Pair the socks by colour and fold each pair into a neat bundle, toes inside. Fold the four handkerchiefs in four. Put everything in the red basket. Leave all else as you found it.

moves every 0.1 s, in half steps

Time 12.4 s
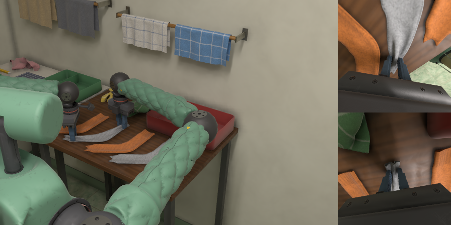C529 R446728617500600500583500445018e524667517 L397728592500600500501500400018e274658569

R500502497500500500493 L500502497501500502493
L500500497500500500494
R500502497500500500496 L500500497500500500496
L499502498500500500497
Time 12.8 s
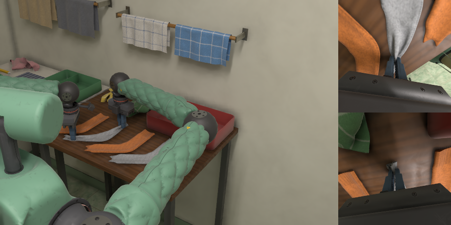C529 R446728617500600500583500445006e524667517 L397728592500600500501500400006e274658569

R500502497500500500497 L500502497500500500497
hold
L500500497
hold
L500502497500500500504
R500500497500500500504
hold
R500502497
L500500497
hold
hold
L500502497
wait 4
R500486497 L500486497
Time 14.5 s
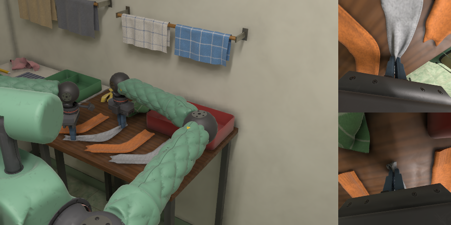C529 R446728617500600500583500445004e524667517 L397728592500600500501500400004e274658569

R501470494 L499468496
R504448492 L501448492
R506434488 L505434486
R509430486 L509432486e510474503
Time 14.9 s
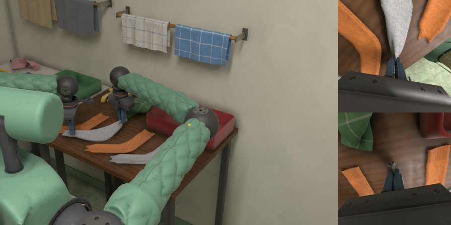C529 R446720616500600500583500445004e525663516 L398720591500600500501500400004e274656569

R513438483 L514438485
R521444478 L522444479
R532446472 L532446472
R544448466 L543448464
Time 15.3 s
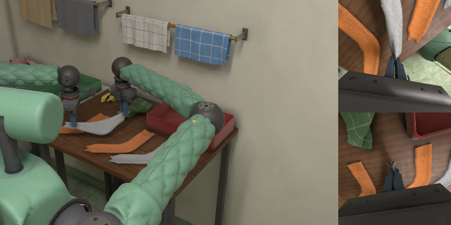C529 R451708612500600500583500445004e529657512 L402708587500600500501500400004e277650570

R550454459 L550454459
R551468458 L552468460e549460524
R551478458 L552480460e555462525
R552490460 L552490460e555468525
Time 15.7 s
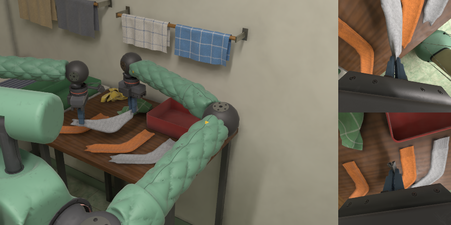C529 R461701604500600500583501445004e539653505 L412701579500600500501500400004e287642574

R552496460 L552496460e556474526
R554498459 L554498459e560472525
R554496459 L554496459
R556498457 L556496457
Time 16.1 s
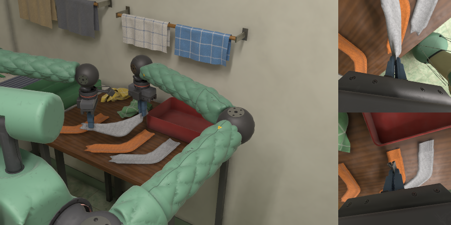C529 R472701596500600500583500445004e550653496 L423701571500600500501500400004e298635579

R557498456 L557496456
R558498458 L557498456e572472522
R557496459 L556498457e574472518
R556496457 L556498457e574476518
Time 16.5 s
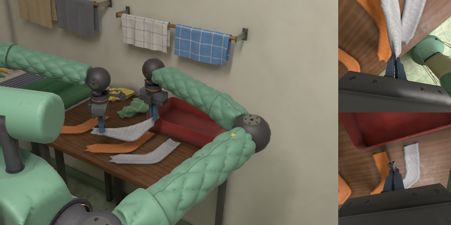C529 R484701588500600500583501445004e559654486 L435701563500600500501500400004e313628583

R554498459 L554498459e572482517
R554500459 L556500457e576482517
R556506457 L556506457e578486515
R556510457 L556510457e579490514
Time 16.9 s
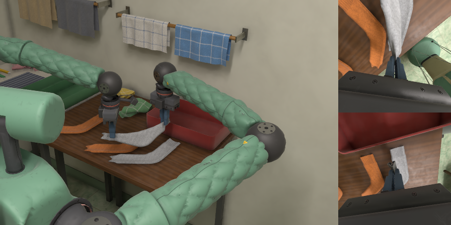C529 R495702580500600500583500445004e568655476 L447702554500600500501500400004e327623585

R552512460 L551512461e575492512
R541510468 L541510468
R530508476 L530508476
R515504487 L517502485
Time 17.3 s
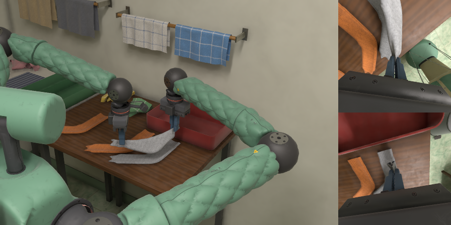C529 R503704574499600500583501445004e574657468 L455704548500600500501500400004e339621586

R505500494
hold
hold
L499498498
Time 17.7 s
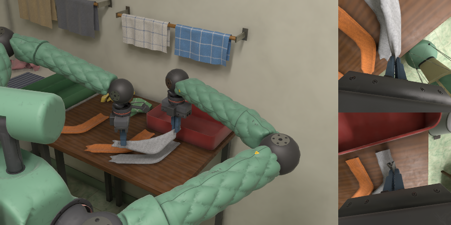C529 R505705573500600500583500445004e574658467 L456705547500600500501500400004e340621587

hold
R500500497 L500502497
R500508497 L502510496
R500518497e497510507 L503518498
R500528500 L503526498
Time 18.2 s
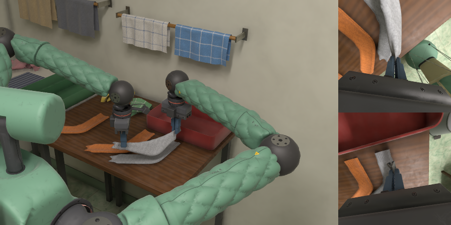C529 R505707573500600500583500445004e574658467 L457706547500600500501500400004e341622587

R501530502 L503530500
R500532503 L503530500
R497524507 L499526506e510516507
R492520513 L492524513
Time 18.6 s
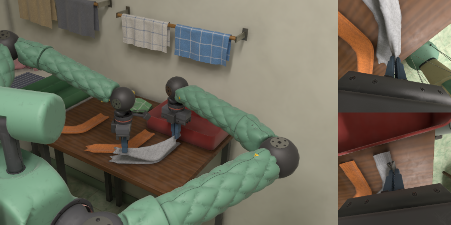C529 R505714574500600500583500445004e574661468 L457714548500600500501500400004e343625589

R488520521 L487522519
R486522522 L486520522
R486524522 L486522522
R490524520 L488524518
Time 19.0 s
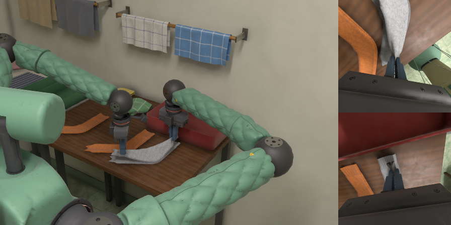C529 R502719579500600500583500445004e571664473 L454719553500600499501499400004e339629590

R492524516 L491524514
R493526510 L492526513
R493526507 L494526509e507518507
R496522505 L496522505
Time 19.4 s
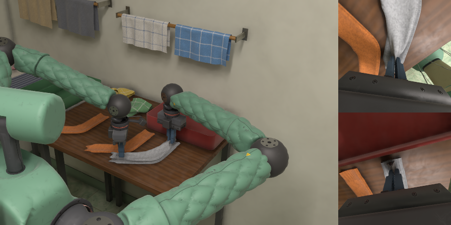C529 R501725582500600500583500445004e570667476 L453725556500600499501499400004e337632591

R498512501 L500512500
hold
hold
hold
hold
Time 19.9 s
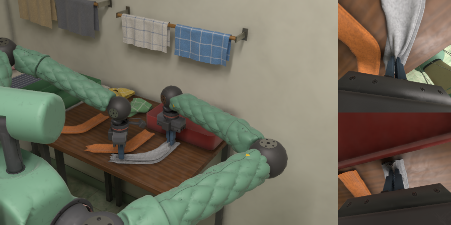C529 R500727582500600500583500445004e569668476 L452727556500600500501500400004e338633591

R502498499500500500540 L500498497500500500540
R502498499500500500540 L500498497500500500540
R500496497500500500540 L499496498500500500535
R500496497500500500529
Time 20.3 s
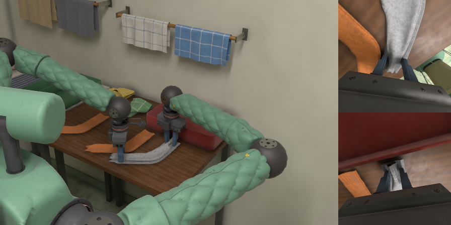C529 R500727583500600500583500445037e569668477 L452727557500600499501499400044e337633591

L500496497
hold
hold
hold
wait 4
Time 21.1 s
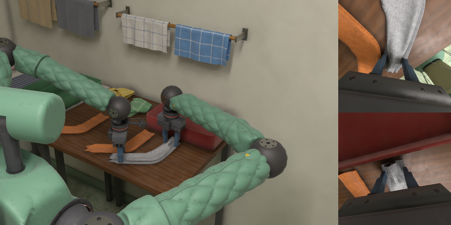C529 R500727583500600500583500445045e569668477 L452727557500600499501499400045e337633591

R499476498 L499476498
R497454500 L497454500
R491436501 L492438503e483480490
R483438507 L484440509
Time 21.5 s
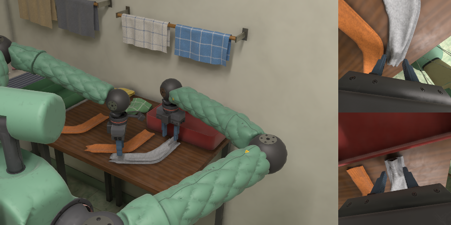C529 R499718583500600500583500445045e569664477 L451718557500600500501500400045e334630589

R464448519 L466448522
R443460531e458482550 L446460534
R424472542 L427470546
R415476549 L417476553e406526479
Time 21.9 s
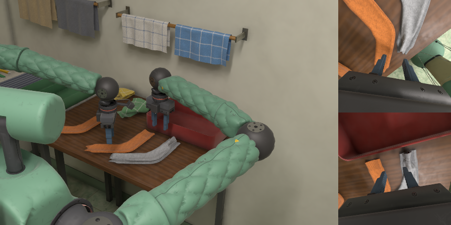C529 R487711591500600500583500445045e561659486 L439710565500600499501499400045e319631586

R413482550 L415482554e406530476
R416486548 L419488551e414534476
R422492546 L424494548e419540477
R425496547 L425496547e425540475
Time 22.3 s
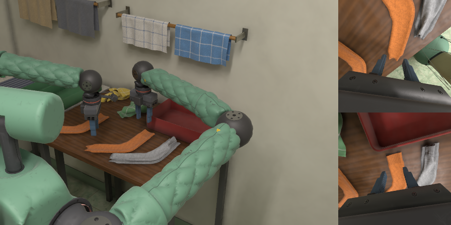C529 R470709601500600499583500445045e548657499 L422709576501600499501499400045e299637580

R425500547 L425498547e427544474
R427500546 L424500545e430544472
R425500547 L421500545e431546469
R428500544 L423500543e438546468
